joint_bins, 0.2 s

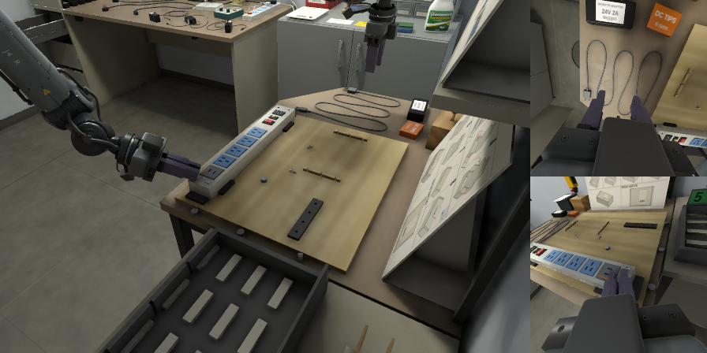R joints -42 45 -51 83 42 33 32, 96 -270 67, 78 45 -43, 49 -87 -2, 8. L joints -21 -3 9 115 6 -93 -15, 302 297 143, 0 0 -100, 0 -100 0, 47. Torso joints 646. Base. Camera 546 -700 531, -41 66 -63, 86 51 -3

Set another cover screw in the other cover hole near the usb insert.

127 128 128 128 128 129 129 22 128 128 128 128 128 128 128 128 128 128 128 128
